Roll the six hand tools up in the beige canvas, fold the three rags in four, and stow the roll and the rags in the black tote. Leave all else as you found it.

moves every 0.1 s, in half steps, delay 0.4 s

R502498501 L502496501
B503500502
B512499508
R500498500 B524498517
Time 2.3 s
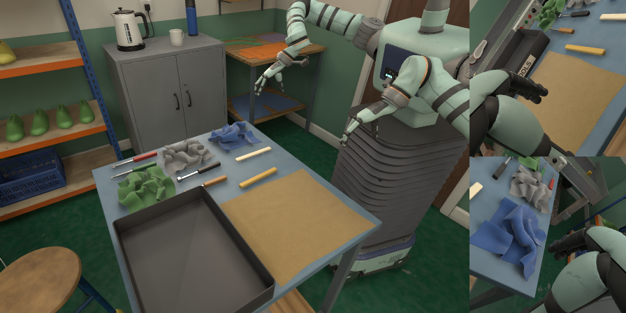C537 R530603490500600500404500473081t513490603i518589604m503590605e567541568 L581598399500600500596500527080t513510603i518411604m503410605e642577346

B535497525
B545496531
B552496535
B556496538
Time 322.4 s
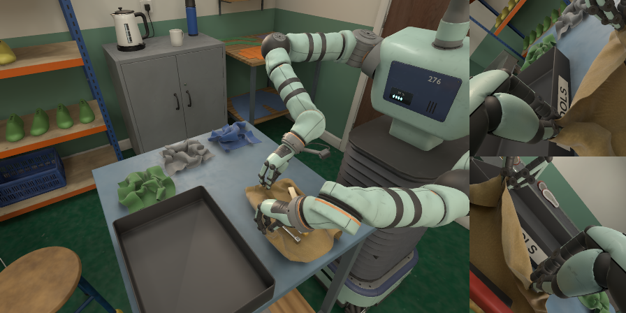C537 R517621379473594481425467443000t512536605i518540605m501541606e529554466 L514618341486598510583517446000t511465605i518461605m504460606e608590341

R461502495507492493500
R461502495507492493500
R468500494506494494500
R479498496505494496500
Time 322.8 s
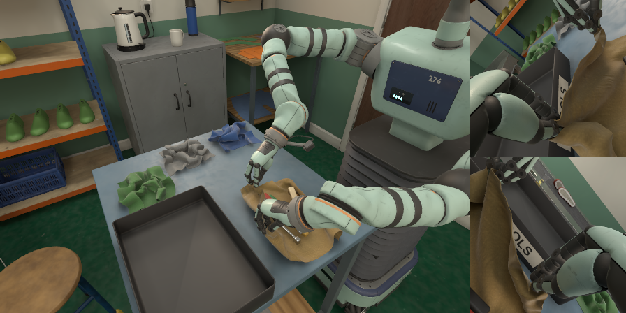C537 R509619378482597485428477435000t512536605i518541605m501541606e529549468 L514618341486598510583517446000t511466605i518461605m504460606e608589341

R491498499
hold
hold
hold
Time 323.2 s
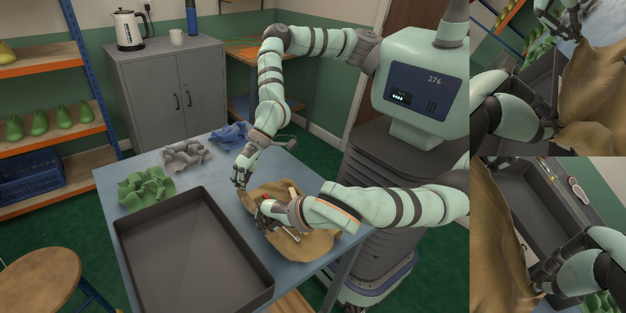C537 R500620377489599490430485430000t512536605i518541605m501541606e530548465 L514618341486598510583517446000t511465605i518461605m504460606e608589341

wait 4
R497502498498500503500
R490508496495502504500
R484512495494502506500
R480516495493502507500
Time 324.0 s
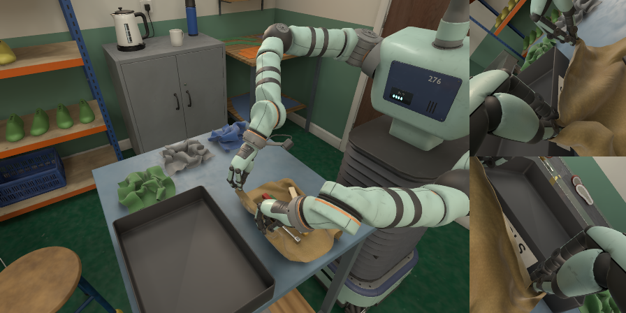C537 R499620376490599491431486429000t512536605i518541605m501541606e530548465 L514618341486598510583517446000t511466605i518461605m504460606e608590341

R481518493490502508500
R481520493490500508500
R483522494492502509500
R487524494492502509500
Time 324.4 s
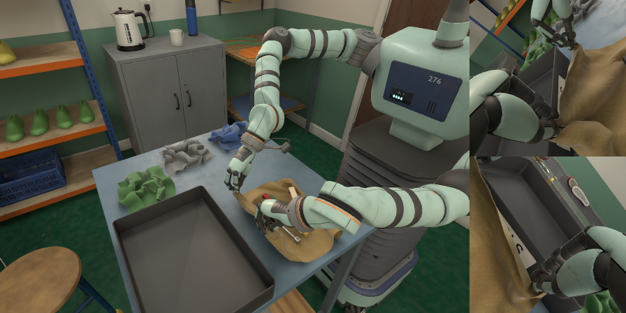C537 R496623375487598487431482430000t512536605i518541605m501541606e529553464 L514618341486598510583517446000t511466605i518461605m504460606e608590341

R490528496492502509500
R494528499493502507500e504538493
R496522500494502506500e504530493
R500514500495500504500
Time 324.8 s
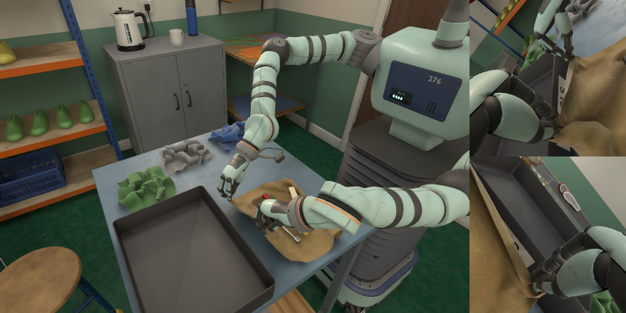C537 R491628373480596481432473432000t512536605i518541605m501541606e529561464 L514618341486598510583517446000t511466605i518461605m504460606e608590341

R499506502498500503500
hold
hold
hold
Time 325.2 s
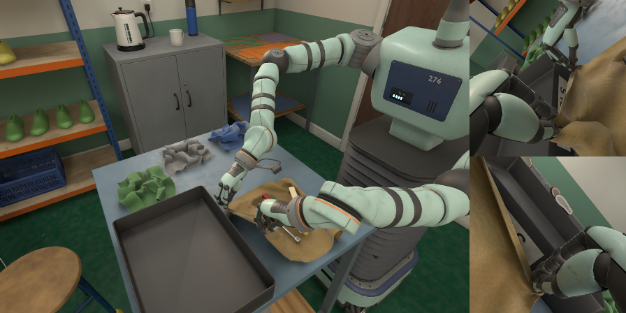C537 R489633372476594477432467434000t512536605i518541605m501541606e530566463 L514618341486598510583517446000t511465605i518460605m504460606e608589341

Rt503519492i498487494m503493496
Rt502505497i499499499m502502498
Rt501489499i500513500m501514499
Rt501483500i500518501m500517499
Rt502482500i500519500m500516499
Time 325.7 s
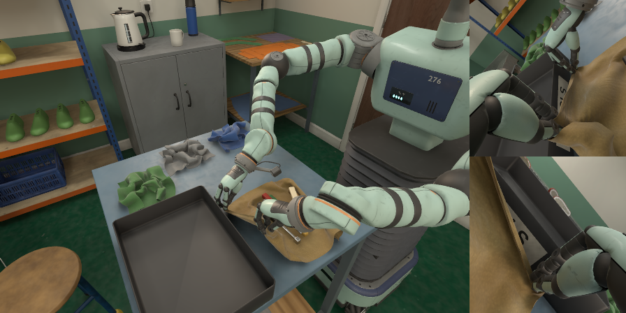C537 R489634372475594476433466435000t512536605i518541605m502541606e530568463 L514618341486598510583517447000t511465605i518460605m504460606e608590341

Rt501490500i500510500m500512499
Rt500497500i500503500m500508499
Ri500499500
Rm500502500
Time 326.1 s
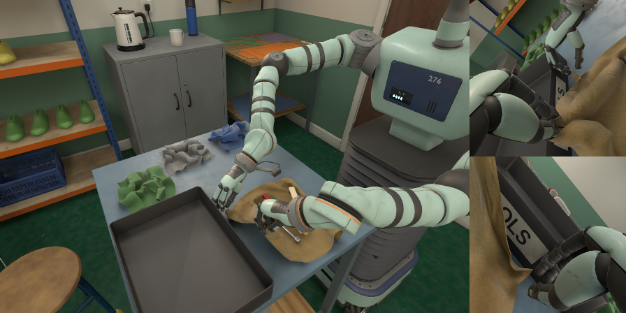C537 R489635372475594477433466435018t512525604i518554606m503555605e530568464 L514618341486598510583517447000t511465605i518461605m504460606e608589341

hold
Rm500498501
Rm500496501
R504492500
R506484501m500497500
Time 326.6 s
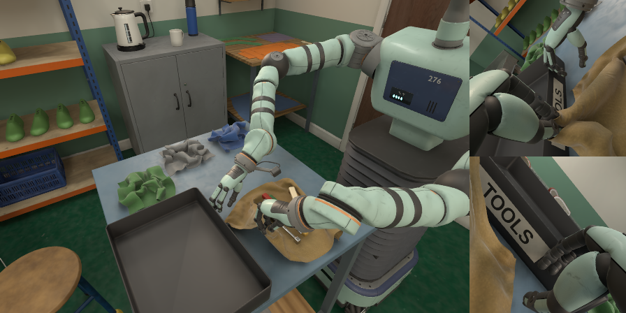C537 R489634372475594477433466435031t513519605i518560605m503564604e530568464 L514618341486598510583517446000t510465605i518461605m504460606e608589341

R510474504
R514462504501502498500
R523458505502506497500
R537458504504510493500
R550460503509516489500e503456483
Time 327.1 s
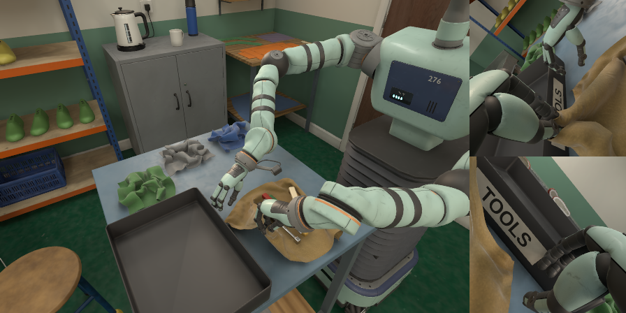C537 R489632372475594477433466435029t513519605i518560605m503560605e529567464 L514618341486598510583517446000t511465605i518461605m504460606e608589341

R557462503511520486500
R562470503511522486500
R563476504510522487500
R565486505508522486500
